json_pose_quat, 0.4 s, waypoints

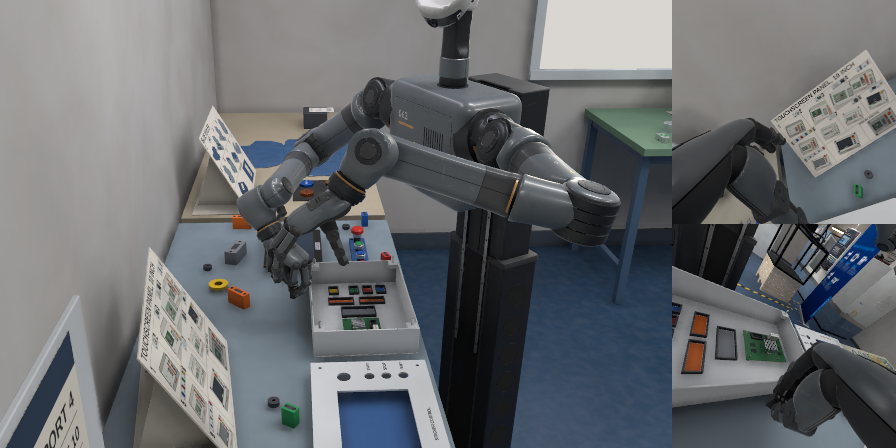R 381 -121 105, 1 4 -100, -42 91 3, 7, tips 16 33 123, 24 57 125, 6 57 125, -14 43 56. L 541 265 385, -1 0 -100, -97 25 1, 96, tips 17 13 122, 29 -106 123, 6 -107 125, -18 -107 121. Base. Camera 1014 1208 928, -44 -80 -41, -87 48 1
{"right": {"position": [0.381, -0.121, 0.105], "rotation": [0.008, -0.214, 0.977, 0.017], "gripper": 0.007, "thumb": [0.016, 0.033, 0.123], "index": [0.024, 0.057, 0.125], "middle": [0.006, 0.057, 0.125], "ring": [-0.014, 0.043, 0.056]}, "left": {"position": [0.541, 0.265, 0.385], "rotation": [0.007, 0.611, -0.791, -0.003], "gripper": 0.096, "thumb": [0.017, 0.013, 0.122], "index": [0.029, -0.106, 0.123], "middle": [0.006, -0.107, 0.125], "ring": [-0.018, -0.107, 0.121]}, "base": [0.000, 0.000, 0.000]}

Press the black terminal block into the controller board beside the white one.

{"right": {"position": [0.290, -0.057, 0.124], "rotation": [-0.004, -0.435, 0.900, 0.028], "gripper": 0.000, "thumb": [0.018, 0.048, 0.118], "index": [0.023, 0.048, 0.122], "middle": [0.006, 0.050, 0.121], "ring": [-0.013, 0.043, 0.056]}, "left": {"position": [0.540, 0.265, 0.385]}}
